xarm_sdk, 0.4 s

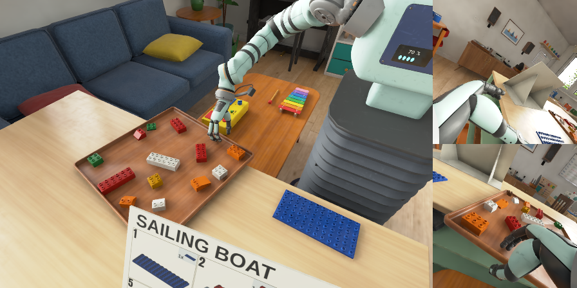R 245 -428 19, 6 27 -96, 98 -20 1, 37, tips 13 16 104, 18 63 105, 3 68 104. L 361 278 111, 10 -98 -16, -99 -11 5, 81, tips 13 10 103, 18 -89 104, 3 -89 105. Base. Camera 754 -138 549, -61 -38 -70, -53 85 0
right.set_servo_cartesian([245.0, -428.1, 18.7, 179.7, -16.4, 78.7])
right.set_gripper_position(387)
right.move_thumb(12.8, 16.5, 104.3)
right.move_index(17.7, 63.1, 105.0)
right.move_middle(3.3, 68.4, 103.9)
left.set_servo_cartesian([360.7, 278.1, 110.9, 163.7, -80.6, -67.6])
left.set_gripper_position(850)
left.move_thumb(12.7, 10.3, 103.3)
left.move_index(17.8, -89.0, 104.3)
left.move_middle(3.4, -89.5, 105.3)
base.move(0.0, 0.0, 0.0)

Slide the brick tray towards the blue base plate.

right.set_servo_cartesian([247.1, -428.9, 24.0, 179.8, -16.4, 78.7])
right.set_gripper_position(475)
right.move_thumb(12.7, 11.0, 104.3)
right.move_index(17.7, 67.3, 105.0)
right.move_middle(3.5, 71.4, 105.8)
left.set_servo_cartesian([360.9, 278.0, 110.8, 163.9, -80.6, -67.7])
base.move(0.1, -0.1, 0.0)
